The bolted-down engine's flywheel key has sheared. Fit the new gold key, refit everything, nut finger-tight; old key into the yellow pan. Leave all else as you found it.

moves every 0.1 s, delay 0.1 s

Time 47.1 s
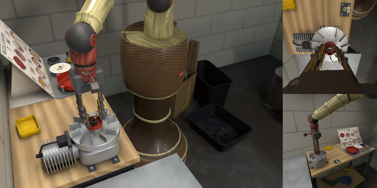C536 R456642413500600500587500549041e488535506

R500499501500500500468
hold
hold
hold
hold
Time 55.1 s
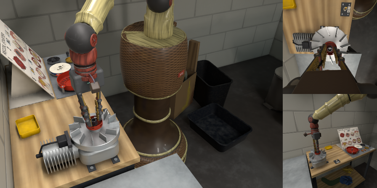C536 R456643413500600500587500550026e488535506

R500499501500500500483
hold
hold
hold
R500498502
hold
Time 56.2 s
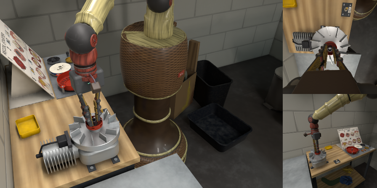C536 R456643412500600500583500556018e488536506

R500498502500448500500
R500498502500447499500
R500498502500446499500
R500498502500446499500
R500498502500447499500
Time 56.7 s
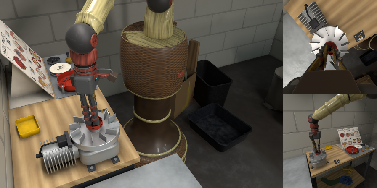C536 R456643412500600500500500600018e488536506

R500498502499447499500
R500498502499446499500
R500498502500446499500
R500498502500447499500
R500498502500447499500
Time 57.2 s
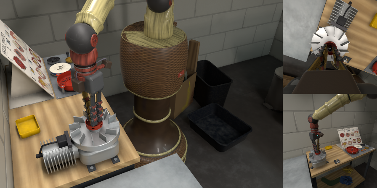C536 R456643413500600500415500553018e488536506

R500498502500446499500
R500498502499446499500
R500498502499447499500
R500498502500447499500
R500498502500446499500
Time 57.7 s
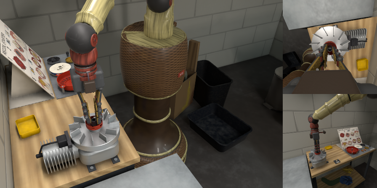C536 R456643413500600500410500457018e488535506

R500498502500446499500
R500498502500447499500
R500498502500447499500
R500498502500446499500
R500498502500446500500
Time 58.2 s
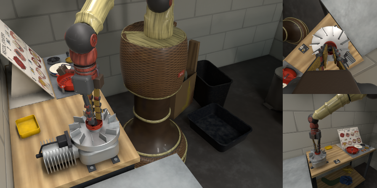C536 R456643413500600500488500401018e488536506

R500498502499447500500
R500498502499447499500
R500498502500446499500
R500498502500451499500
R500498502499471500500
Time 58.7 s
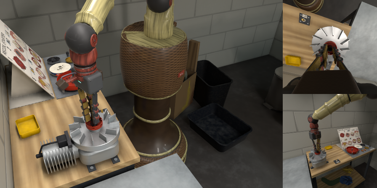C536 R456642412500600500577500436018e488536506

Re497501495
R500498502500499499500
hold
hold
R500498502500500500510
R500498502500500500508
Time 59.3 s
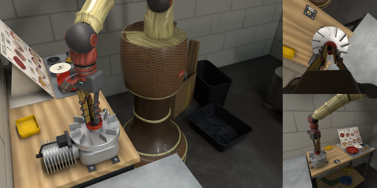C536 R456642412500600500587500450018e488535506

hold
hold
hold
hold
R500498501500505500500
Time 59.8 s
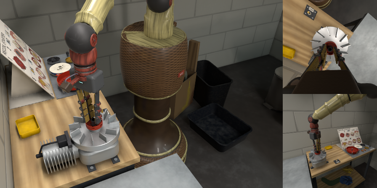C536 R456642413500600500587500450026e488535506

R500497502500525500500
R500497502500544500500
R500497502500552501500
R500497501500553501500
R500498501500553500500
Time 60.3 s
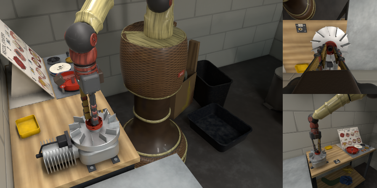C536 R456642413500600500539500408026e488535506

R500498502500554500500
R500498502500554500500
R500498501500553501500
R500498502501553501500
R500498502501553500500
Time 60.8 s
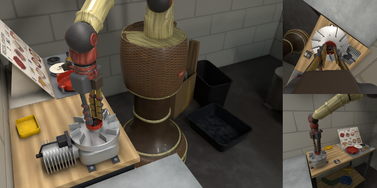C536 R456642413500600500443500418026e488535506

R500498501500554500500
R499498501500554500500
R500498502500553500500
R500498502500553501500
R500498502500553501500
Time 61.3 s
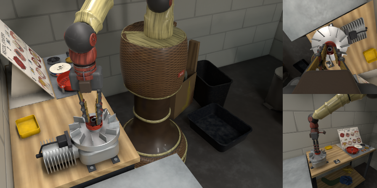C536 R456642413500600500400500505026e488535506

R500498501500554500500
R500498502500554500500
R500498502500553500500
R500498502500553500500
R500498502500554500500
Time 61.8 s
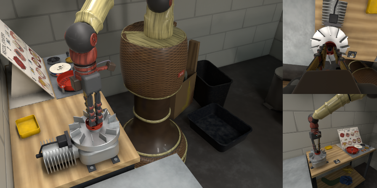C536 R456642413500600500450500587026e488535506

R500498501500554500500
R500498501501553500500
R500498502501553500500
R500498502500553501500
R500499502500553501500
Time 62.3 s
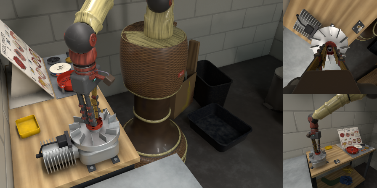C536 R456642413501600500547499588026e488535506

R500500501500548501500
R500500501500529500500
R500499501500510500500
hold
hold
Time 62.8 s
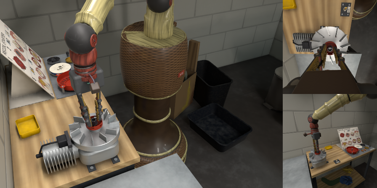C536 R456643412500600500587500550026e488536506

R500499502500500500483
hold
hold
hold
hold
hold
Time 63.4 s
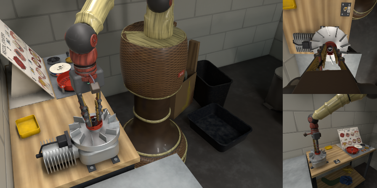C536 R456643412500600500587500550025e488536506

R500498502
hold
hold
hold
R500498502500495500500
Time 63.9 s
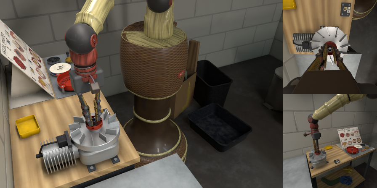C536 R456643413500600500587500550018e488536506

R500498502499475500500
R500498502499456499500
R500498502500448499500
R500498502500447499500
R500498502500447499500
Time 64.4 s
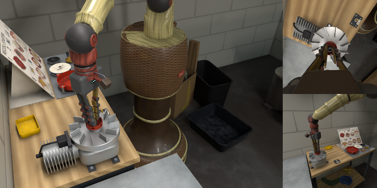C536 R456643413500600500548500588018e488535506

R500498502500446499500
R500498502499446499500
R500498502499447499500
R500498502500447499500
R500498502500446499500
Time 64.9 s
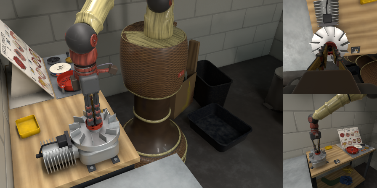C536 R456643412500600500452500588018e488535506

R500498502500446499500
R500498502500447499500
R500498502499447499500
R500498502499446499500
R500498502500446499500
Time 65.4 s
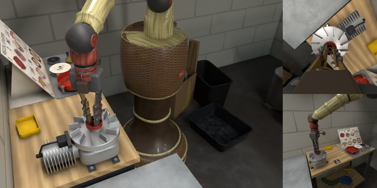C536 R456643412500600500400500506018e488535506

R500498502500447499500
R500498502500447499500
R500498502500446499500
R500498502500446499500
R500498502500447499500
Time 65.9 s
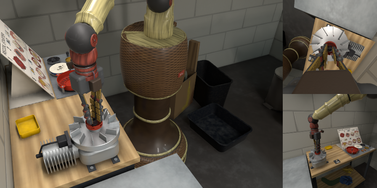C536 R456643412500600500442500419018e488535506

R500498502499447500500
R500498502499446500500
R499498502500446499500
R499498502500446499500
R500498502499447499500
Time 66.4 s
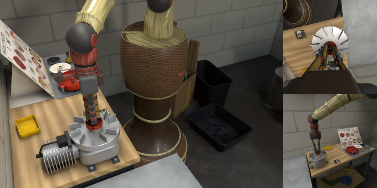C536 R456642413500600500538500407018e488536506

R500498502499452499500
R500497501499471500500
R500496501500490500500
R500494502
R500494502
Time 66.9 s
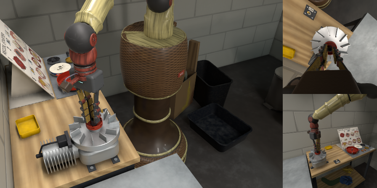C536 R456642413500600500587500450018e488535506

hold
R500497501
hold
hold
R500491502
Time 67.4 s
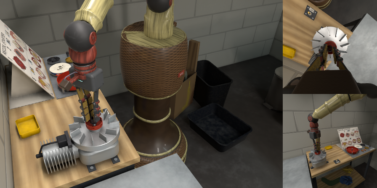C536 R456641412501600500587500450018e488535506

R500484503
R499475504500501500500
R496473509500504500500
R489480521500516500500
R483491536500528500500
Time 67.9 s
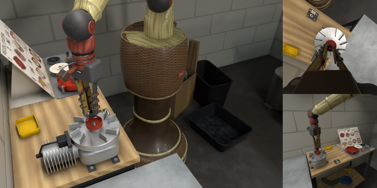C536 R455633414500600500585500448019e488531509

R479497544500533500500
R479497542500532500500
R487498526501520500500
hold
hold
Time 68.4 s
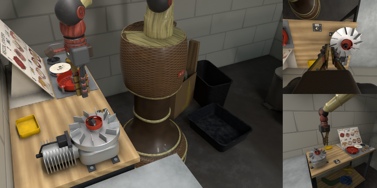C536 R446630432501600499549499413008e486521521

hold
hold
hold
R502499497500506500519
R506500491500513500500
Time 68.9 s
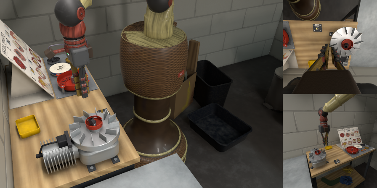C536 R446631432500600500549500413008e486521521

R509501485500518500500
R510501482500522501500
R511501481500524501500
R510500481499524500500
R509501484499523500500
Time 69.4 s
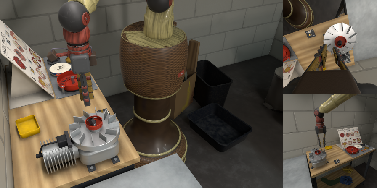C536 R451632423500600500516501401027e487526515

R508503487500519500500
R507505489500511500500
R505508491499504500500
R504509493
R503508495
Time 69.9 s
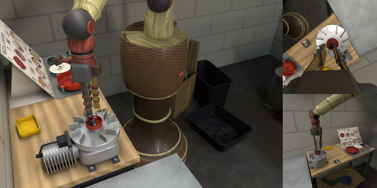C536 R455635415500600500488500401027e488531509

R502504498
R501500500
hold
hold
hold
hold
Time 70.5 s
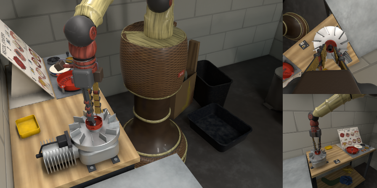C536 R456638413500600500488500401027e488533508

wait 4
R499503501
R499507501501500500500
R499508502
R500505501
R500503502
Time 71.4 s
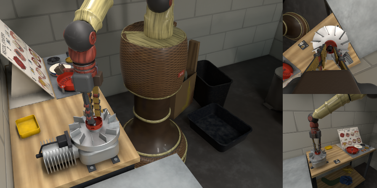C536 R455641413500600501488501401027e488535506

R500502502
R500501502
hold
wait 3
R500499501
hold
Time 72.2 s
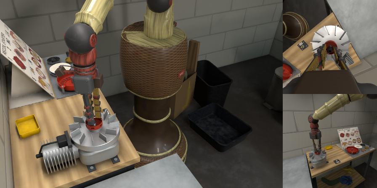C536 R455643413500600501488501401027e488536506

hold
R500499501499500500482
hold
R500499502
hold
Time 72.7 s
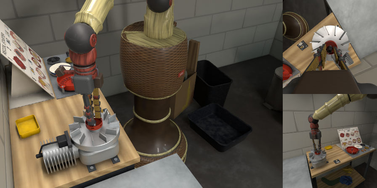C536 R455643413500600500488500401027e488536506

hold
hold
hold
hold
hold
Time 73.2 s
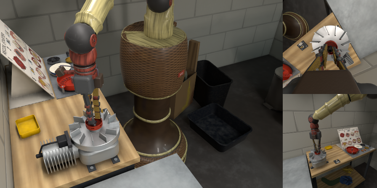C536 R456643413500600500488500401019e488536506

hold
hold
hold
R500496501
R500493501
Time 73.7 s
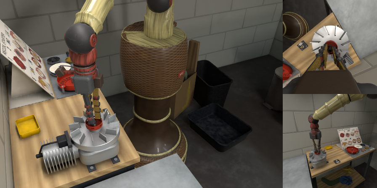C536 R456643413500600500488500401018e488536506

R500491502
R500492502
R500488501
R500486502
R500485502
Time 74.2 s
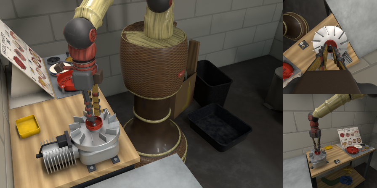C536 R456639413500600500488500401018e488534507

R500486502
R500490501
hold
hold
hold
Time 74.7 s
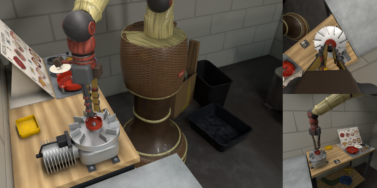C536 R456634413500600500488500401018e488532508

hold
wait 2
R498491505500499501500
R496485511500498502500
R490487525500496506500
R484494540500493510500
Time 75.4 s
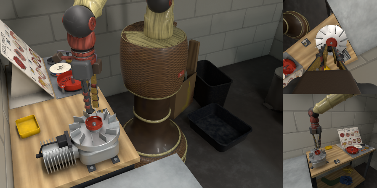C536 R454631416497600500491500400018e489530510

R480497548500491513500
R479497550500490514500
R479498550501491514500
R479501548501491513500
R482514540501492511500
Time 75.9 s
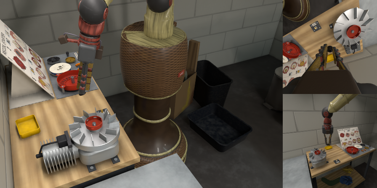C536 R443630441474597496508498400018e494514528

R487529531501494509500
R493542517
R498549506
R500552502
R500551502
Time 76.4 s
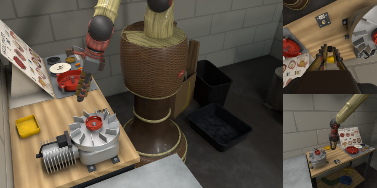C536 R439651451465594496515501401018e493516529

R500543502
R500536503
R500524502
R500515502
R500508501
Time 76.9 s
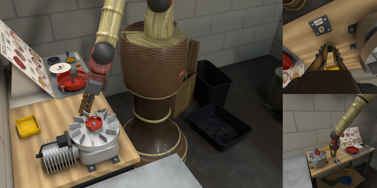C536 R438671451465593495515501401018e489528520

R500507502
hold
hold
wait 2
R500499501500500500540
R500499501500500500540
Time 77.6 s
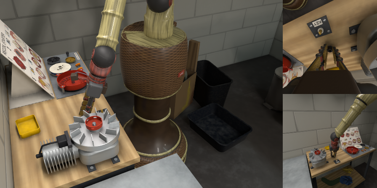C536 R438673451465593495515500401018e489530519

R500498501500500500540
R500498501499500500540
R500498502499500500540
hold
R500498501
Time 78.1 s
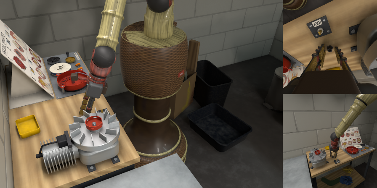C536 R438674451465593495515500401040e489530519

hold
hold
hold
R500497502
R500492502
